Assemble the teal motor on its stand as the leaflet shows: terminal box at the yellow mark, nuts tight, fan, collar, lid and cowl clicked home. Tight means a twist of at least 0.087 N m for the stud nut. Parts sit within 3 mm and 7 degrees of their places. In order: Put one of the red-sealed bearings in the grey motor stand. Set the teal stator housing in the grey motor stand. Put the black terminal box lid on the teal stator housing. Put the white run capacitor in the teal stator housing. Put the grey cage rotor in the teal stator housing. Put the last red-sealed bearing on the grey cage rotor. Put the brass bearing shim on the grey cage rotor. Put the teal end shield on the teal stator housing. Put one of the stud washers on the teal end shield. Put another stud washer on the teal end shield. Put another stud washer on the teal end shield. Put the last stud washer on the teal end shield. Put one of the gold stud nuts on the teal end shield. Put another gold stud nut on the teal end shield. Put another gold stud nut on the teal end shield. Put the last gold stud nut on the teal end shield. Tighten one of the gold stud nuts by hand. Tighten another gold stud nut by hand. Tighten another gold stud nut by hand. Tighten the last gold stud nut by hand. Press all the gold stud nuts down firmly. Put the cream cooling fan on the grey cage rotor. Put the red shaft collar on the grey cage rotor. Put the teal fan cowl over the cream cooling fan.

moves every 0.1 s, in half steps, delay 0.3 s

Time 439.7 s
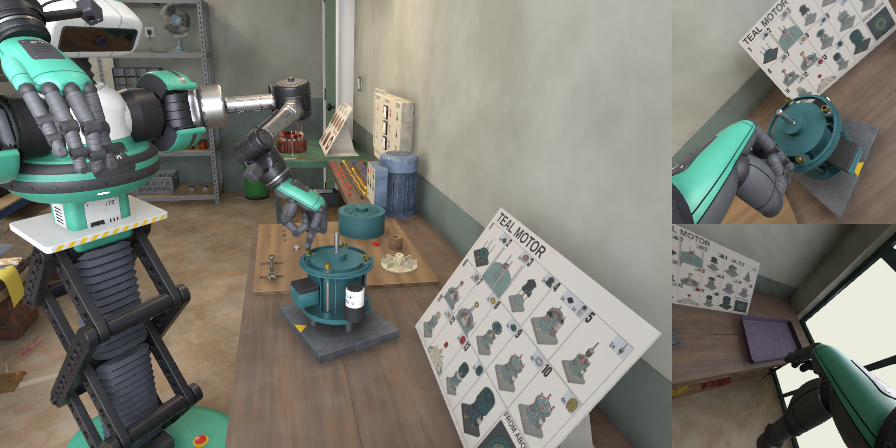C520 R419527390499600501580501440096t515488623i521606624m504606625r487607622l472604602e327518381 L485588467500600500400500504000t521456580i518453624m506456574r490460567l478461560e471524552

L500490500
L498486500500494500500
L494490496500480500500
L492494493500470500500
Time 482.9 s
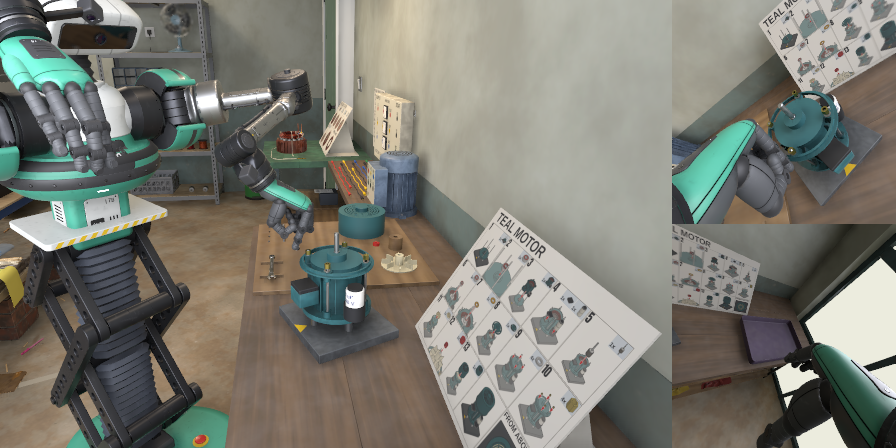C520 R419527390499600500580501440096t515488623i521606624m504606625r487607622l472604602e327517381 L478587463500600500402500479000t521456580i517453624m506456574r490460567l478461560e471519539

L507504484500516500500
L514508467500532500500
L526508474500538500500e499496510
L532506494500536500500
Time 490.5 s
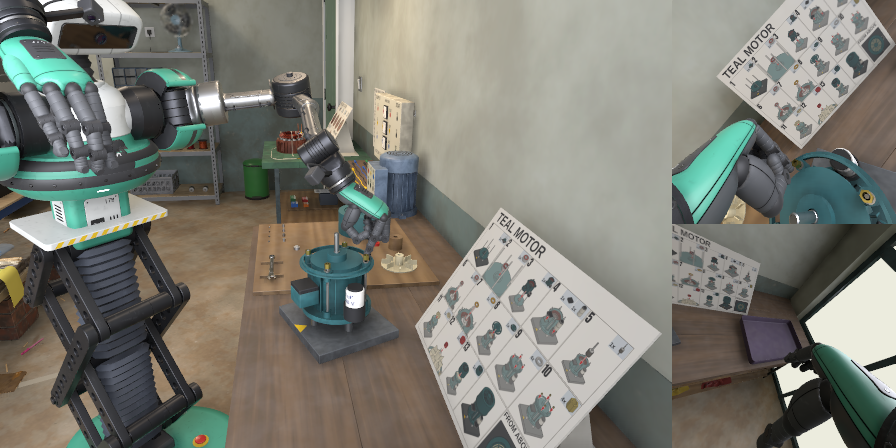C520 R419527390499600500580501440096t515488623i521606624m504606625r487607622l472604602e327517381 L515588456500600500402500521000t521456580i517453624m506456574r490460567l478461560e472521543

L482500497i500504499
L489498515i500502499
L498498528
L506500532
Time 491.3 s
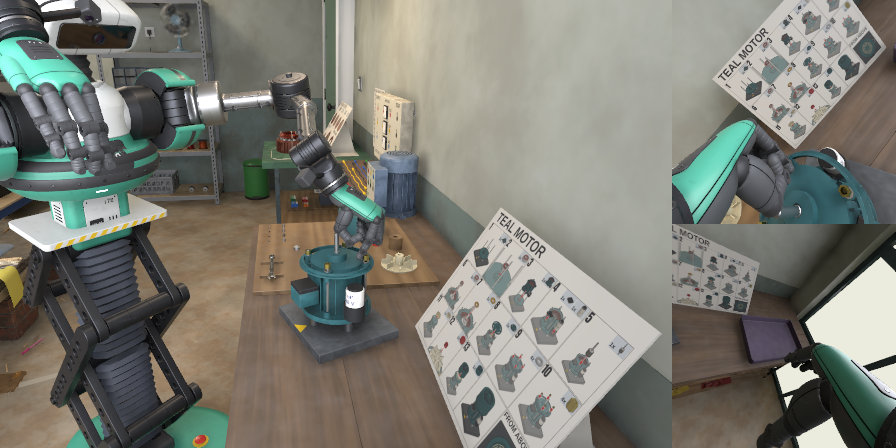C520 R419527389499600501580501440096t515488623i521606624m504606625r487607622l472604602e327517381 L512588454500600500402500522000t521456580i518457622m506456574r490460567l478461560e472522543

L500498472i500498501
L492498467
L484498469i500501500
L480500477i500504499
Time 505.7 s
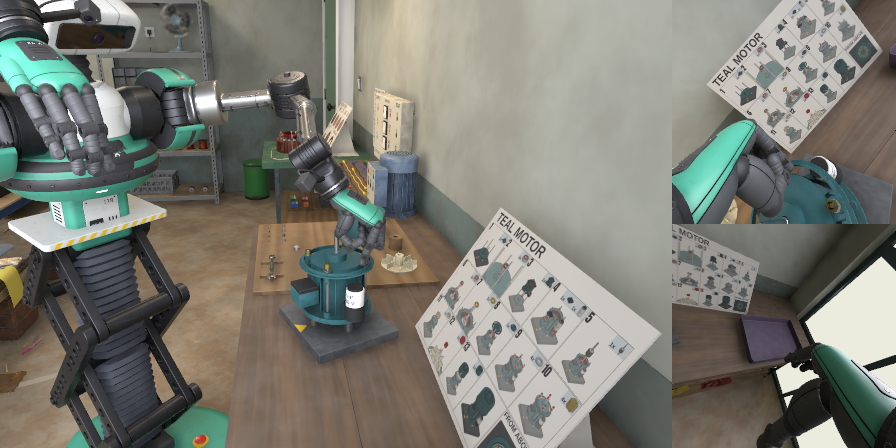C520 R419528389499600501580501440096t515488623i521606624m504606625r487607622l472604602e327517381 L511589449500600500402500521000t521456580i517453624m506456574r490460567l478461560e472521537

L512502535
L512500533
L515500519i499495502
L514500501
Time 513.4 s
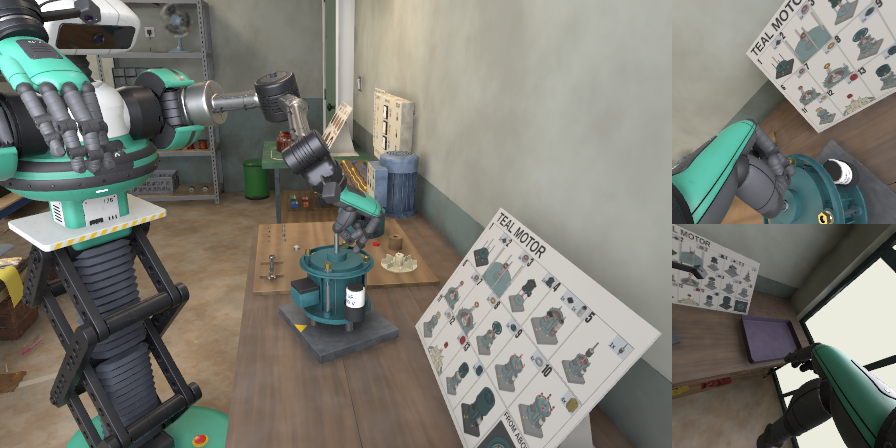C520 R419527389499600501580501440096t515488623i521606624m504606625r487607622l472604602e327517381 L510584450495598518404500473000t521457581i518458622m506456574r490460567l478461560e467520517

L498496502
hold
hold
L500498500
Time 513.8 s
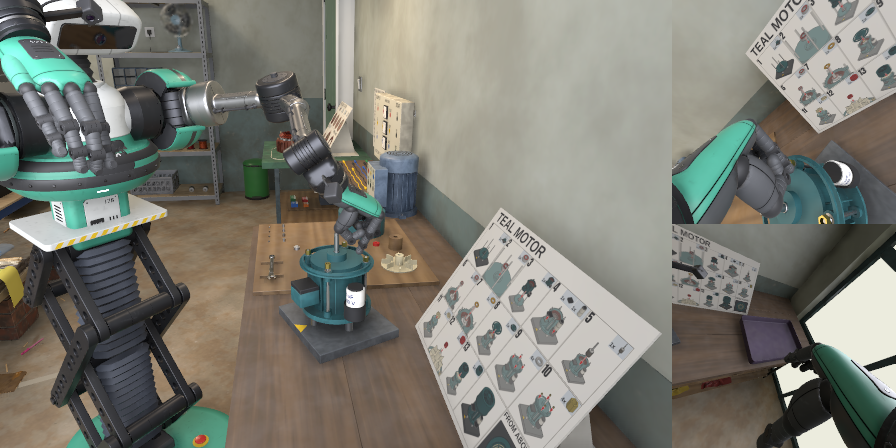C520 R419527390499600500580501440096t515488623i521606624m504606625r487607622l472604602e327517381 L510584450495598518404500473000t521457581i518455623m506456574r490460567l478461560e467520516

hold
L494500506
L483506517e505492516
L478510523e506492524
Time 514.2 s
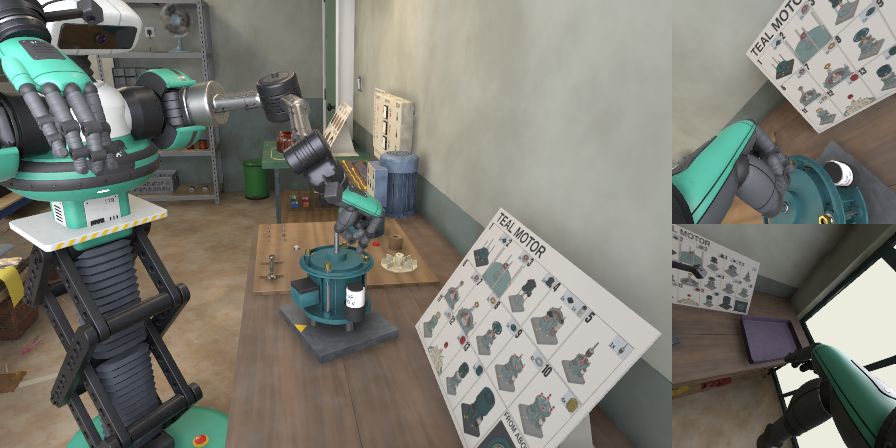C520 R419527389499600501580501440096t515488623i521606624m504606625r487607622l472604602e327517381 L510584450495598518404500473000t521457581i518455623m506456574r490460567l478461560e467520517

L487514515e505502514
L496516506e502506502
L500510500
hold
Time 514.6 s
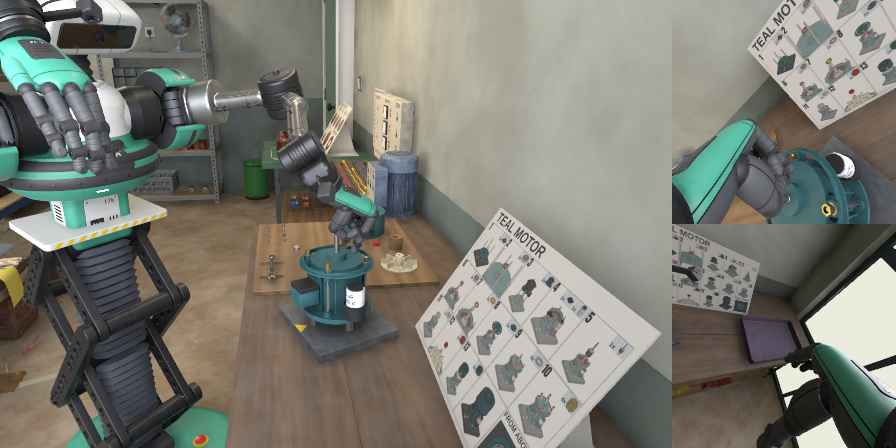C520 R419527389499600501580501440096t515488623i521606624m504606625r487607622l472604602e327517381 L507585453495598518404500473000t521457581i518455623m506456574r490460567l478461560e468519520

hold
hold
hold
hold
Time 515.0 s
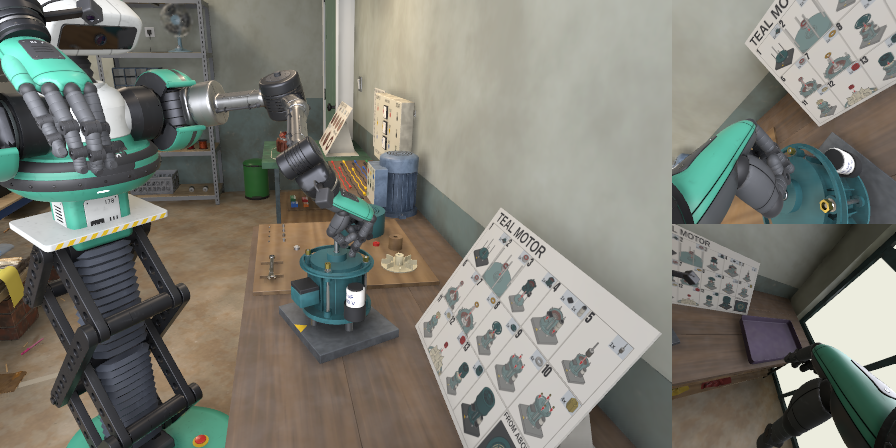C520 R419527389499600501580501440096t515488623i521606624m504606625r487607622l472604602e327517381 L507587454495598518404500473000t521457581i518455623m506456574r490460567l478461560e469520520

L502502498
hold
hold
L502500498
L509502483
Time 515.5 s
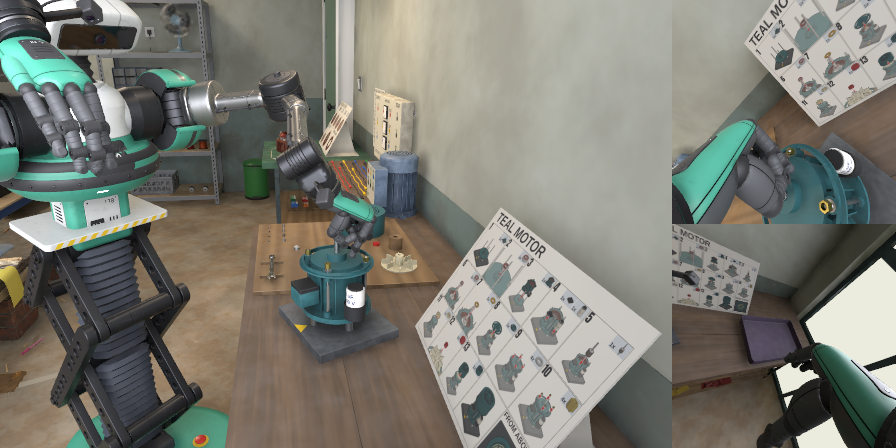C520 R419527390499600501580501440096t515488623i521606624m504606625r487607622l472604602e327517381 L507587454495598518404500473000t521457581i518455623m506456574r490460567l478461560e468520520

L518504469
L530506478
L536506500
L518504527
L497502542
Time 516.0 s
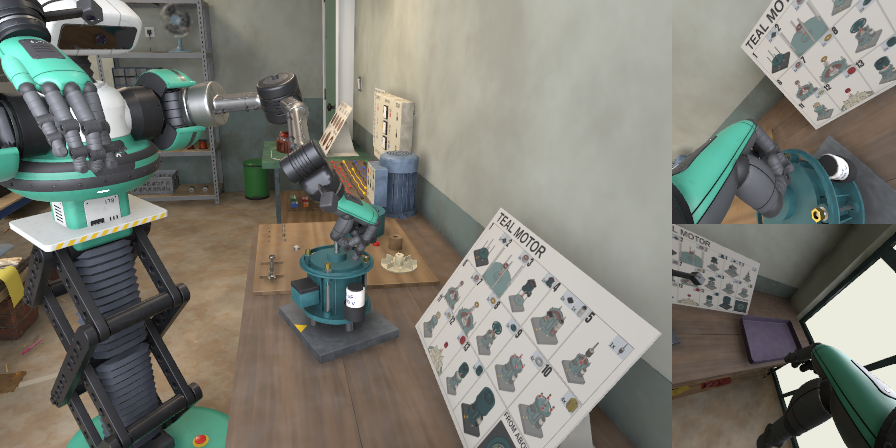C520 R419527390499600500580501440096t515488623i521606624m504606625r487607622l472604602e327517381 L509588450495598518404500473000t521457581i518455623m506456574r490460567l478461560e467522516

L492500532
Li499498501
hold
L494500526i498497501
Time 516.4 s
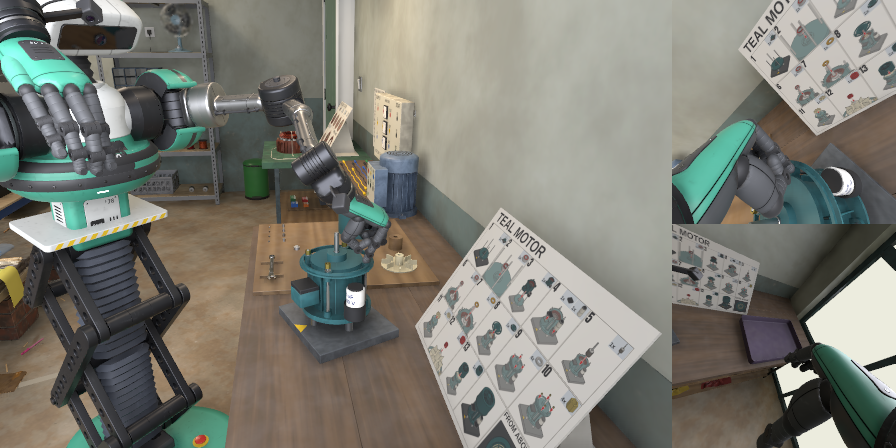C520 R419528389499600501580501440096t515488623i521606624m504606625r487607622l472604602e327517381 L514589451495598517403500474000t521457581i519455623m506456574r490460567l478461560e468522518

Li497494502
Li497493502
Li497491503
Li497489504
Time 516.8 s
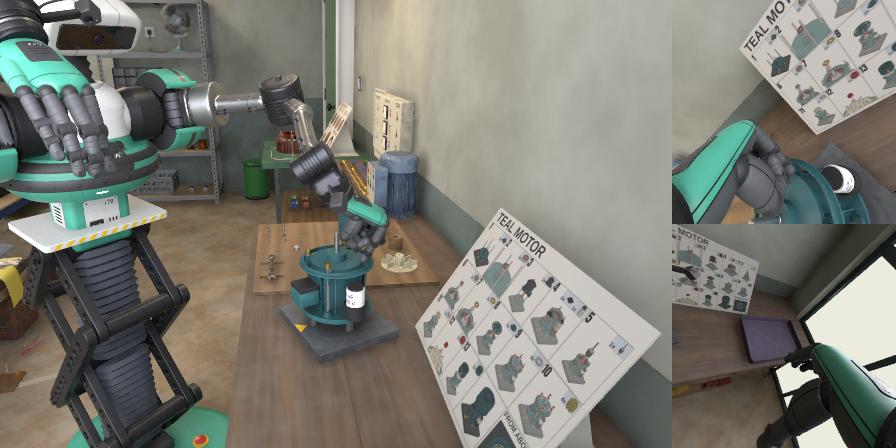C520 R419528388499600501580501440096t515488623i521606624m504606625r487607622l472604602e327517381 L513589452495598517403500474000t521456581i519458622m506456574r490460567l478461560e469522519

L498504498i496488504
L490502493i497489504
L490504493i497490503
Li497492502
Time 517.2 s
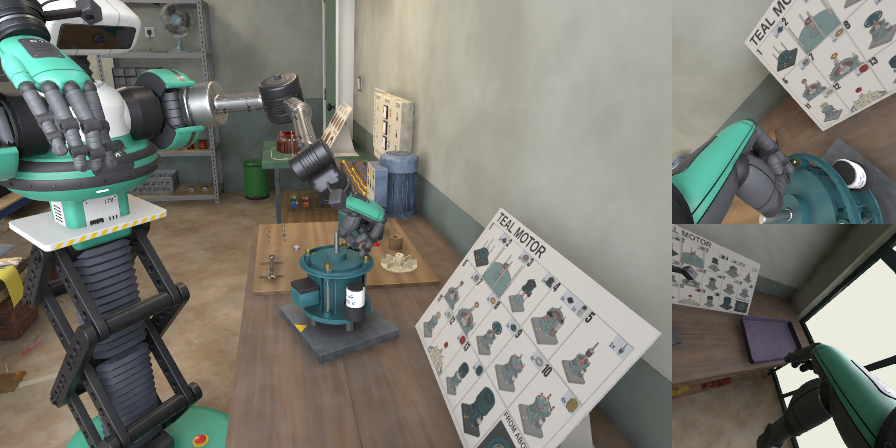C520 R419527390499600500580501440096t515488623i521606624m504606625r487607622l472604602e327517381 L512588456495598518404500473000t521456580i518457622m506456574r490460567l478461560e469522521

Li497493502
Li497492502
hold
L502504498i498496501
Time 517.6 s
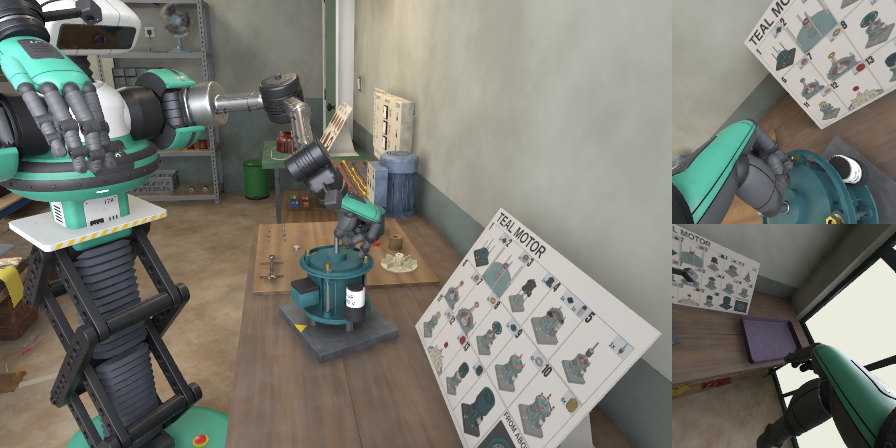C520 R419527390499600500580501440096t515488623i521606624m504606625r487607622l472604602e327517381 L510588455495598518404500473000t521456580i517450625m506456574r490460567l478461560e469522521

L496504496
L488502493e498494496
L482502493e497490492
L480498493e498496498
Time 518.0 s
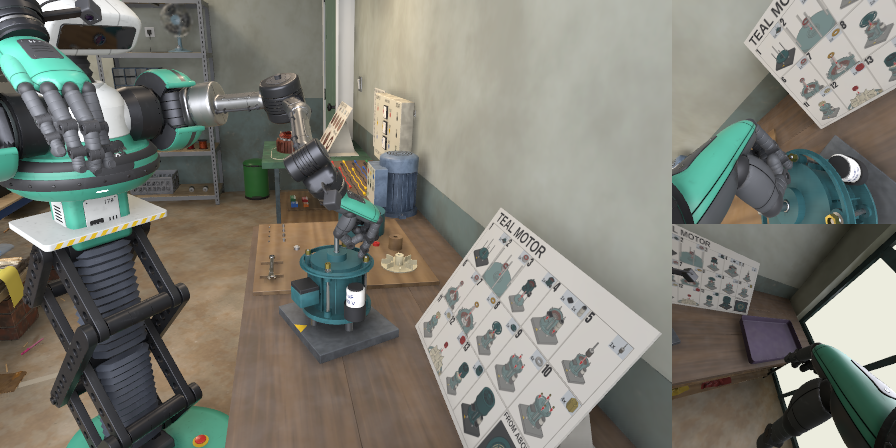C520 R419527390499600500580501440096t515488623i521606624m504606625r487607622l472604602e327517381 L510588455495598518404500473000t521456580i516448626m506456574r490460567l478461560e469522521

L485494489i500505499e497496490
L493494487i501507498e497502490
L504490498e500498500
L507498513e503498512
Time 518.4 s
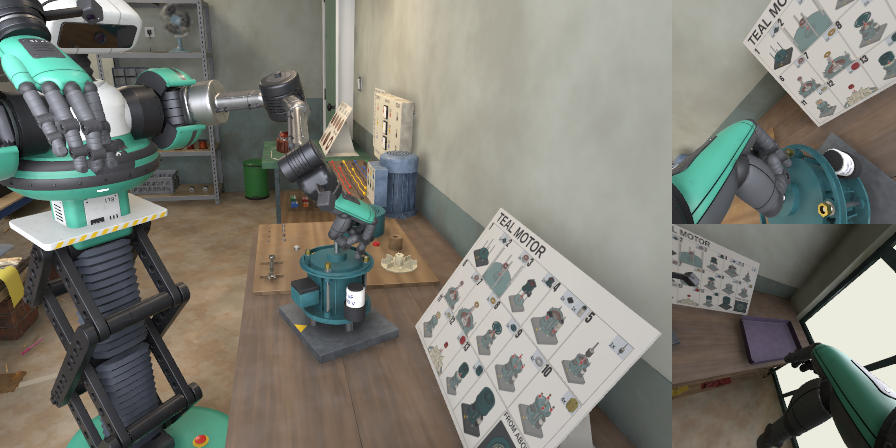C520 R419527389499600500580501440096t515488623i521606624m504606625r487607622l472604602e327516381 L507588453495598518404500473000t521456580i516445627m506456574r490460567l478461560e468520520

L507498513
L502498506
hold
hold
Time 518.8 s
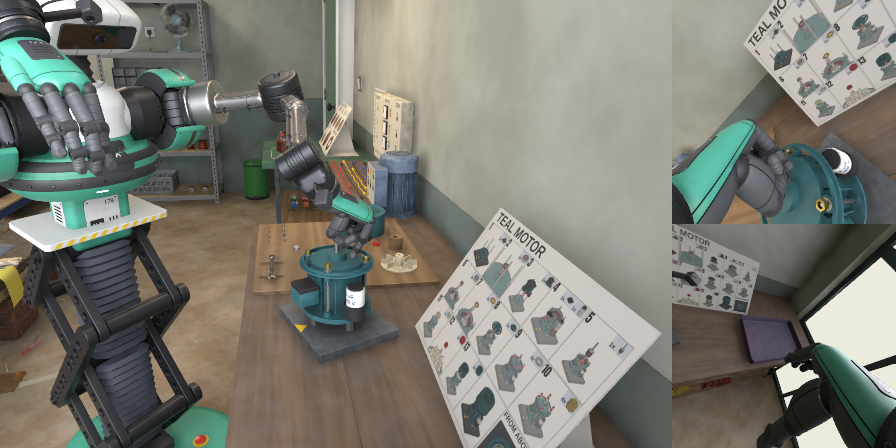C520 R419527389499600501580501440096t515488623i521606624m504606625r487607622l472604602e327517381 L507587453495598518404500473000t521456580i517451625m506456574r490460567l478461560e468520520

L500500496500486500500
L502500494500472500500
L503500492500468500500
L502500494500468500500
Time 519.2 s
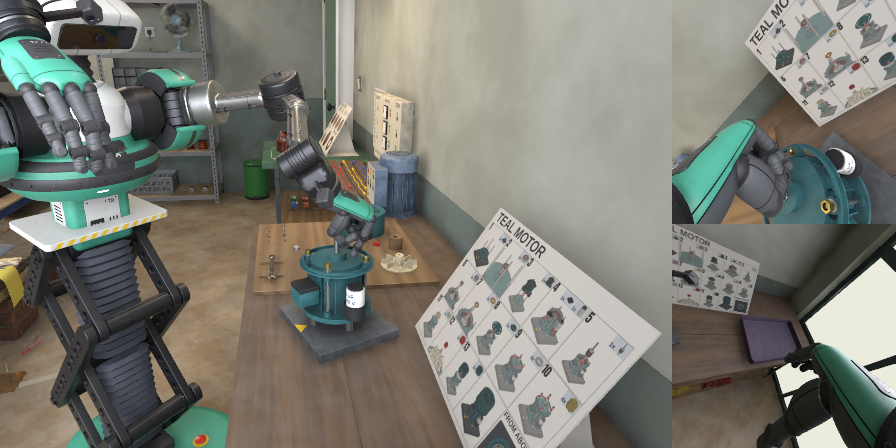C520 R419527390499600501580501440096t515488623i521606624m504606625r487607622l472604602e327517381 L507587454495598518404500473000t521456580i517452625m506456574r490460567l478461560e469520520

L500498494500468500500
L500498494500468500500
L500500494500470498500
L500500494500472498500
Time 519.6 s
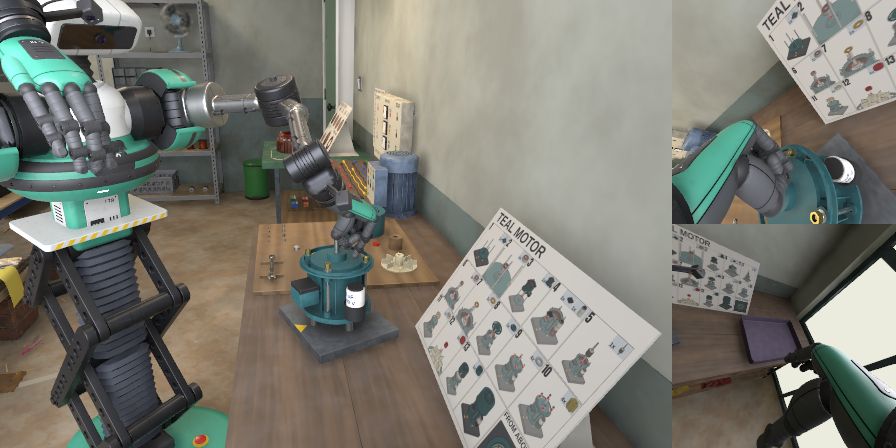C520 R419527389499600500580501440096t515488623i521606624m504606625r487607622l472604602e327517381 L508587453491598517412500452000t521456580i517452625m506456574r490460567l478461560e466523513

L500498496500482500500
hold
hold
L519504487502500500500
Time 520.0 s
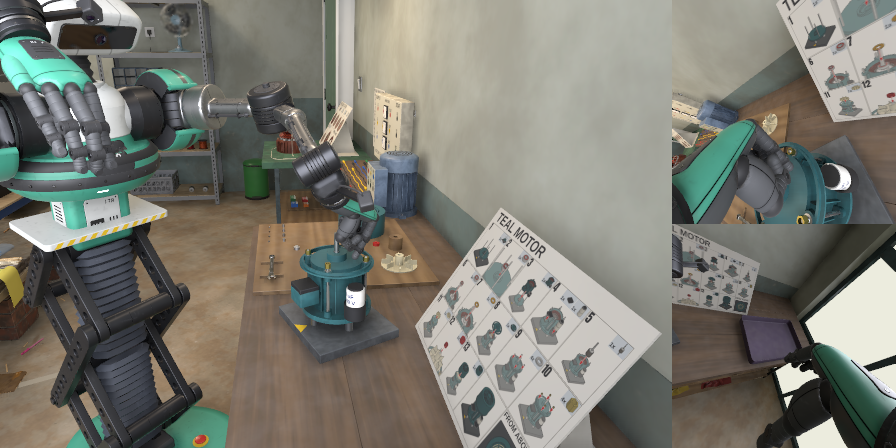C520 R419527390499600500580501440096t515488623i521606624m504606625r487607622l472604602e327517381 L507587451488598514426500433000t521456580i517452625m506456574r490460567l478461560e463526506

L536506478
L535508492
L529506516
L508504533e525486540
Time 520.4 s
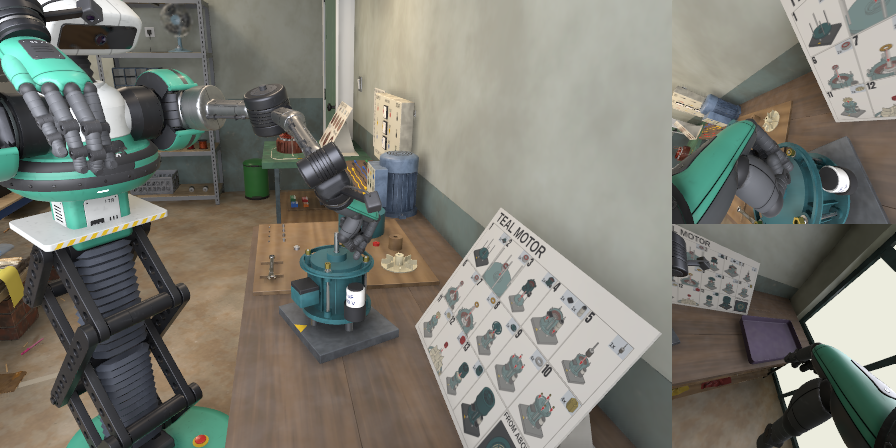C520 R419527390499600500580501440096t515488623i521606624m504606625r487607622l472604602e327517381 L509587450486598514428500431000t521456580i517452625m506456574r490460567l478461560e461527502

L484502537e534476556
L478500529i500501500
Li499497501
Li499495502
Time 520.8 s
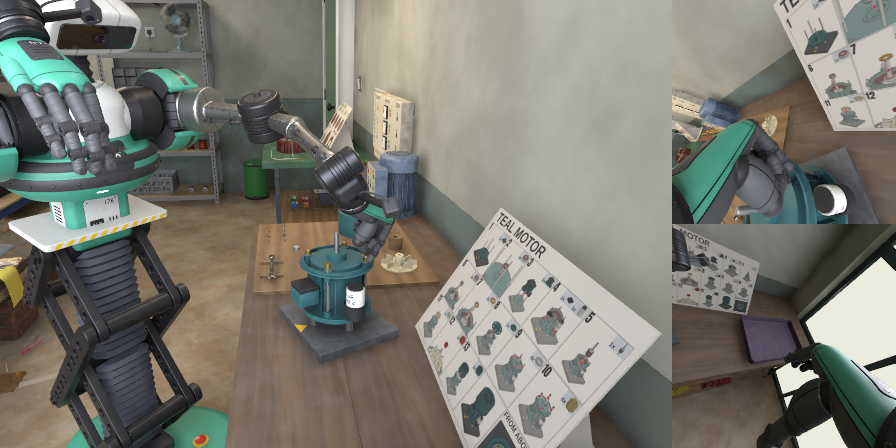C520 R419527389499600501580501440096t515488623i521606624m504606625r487607622l472604602e327517381 L514589451487598514428500431000t521456580i517453624m506456574r490460567l478461560e461528501

Li499496501
L475498516i498496501
L473500514i497495502
L471500514
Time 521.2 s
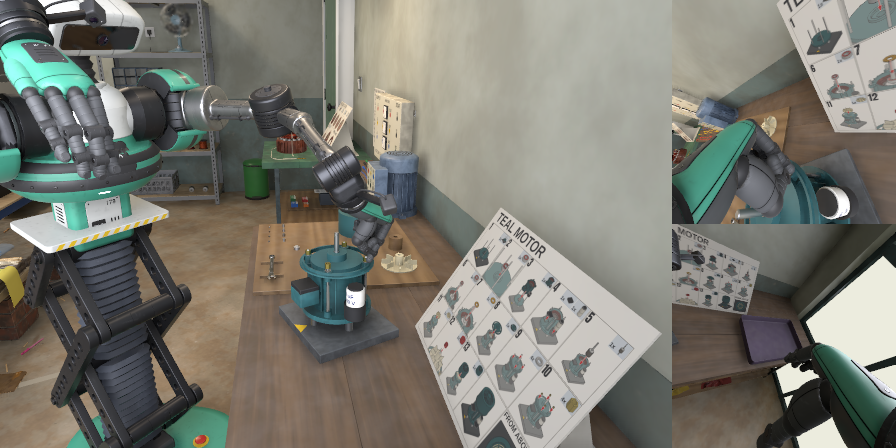C520 R420528388499600501580502440096t515488623i521606624m504606625r487607622l472604602e327517381 L515589452488598513427500431000t521456580i519456623m506456574r490460567l478461560e463526505

L469500514
L469498514
L469498516i497498500
L469500516i497499500
